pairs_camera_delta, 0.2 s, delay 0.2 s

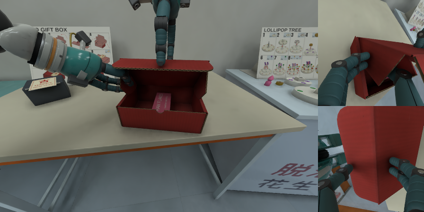R 11 -105 244, -4 96 29, 14 -28 95, 75, tips 0 -47 145, 12 46 147, -12 46 147. L -99 -66 316, 56 15 81, 82 -16 -54, 8, tips 0 13 146, 12 -10 147, -12 -14 148. Base. Head 0 35. Camera 243, 0 -82 -57

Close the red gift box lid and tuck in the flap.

R: position x=+0 y=+2 z=+0 rotation rx=-0.4 ry=-0.1 rz=+0.1 grip=-1 thumb thumb_x=+0 thumb_y=+1 thumb_z=+0 index index_x=+0 index_y=-1 index_z=+0 middle middle_x=+0 middle_y=-1 middle_z=+0 | L: position x=-6 y=+16 z=-26 rotation rx=-1.0 ry=+0.8 rz=+1.1 grip=+23 thumb thumb_x=+0 thumb_y=+12 thumb_z=-1 index index_x=+0 index_y=-13 index_z=+0 middle middle_x=+0 middle_y=-10 middle_z=-1 | base forward=+0 left=+0 turn_left=+0.0
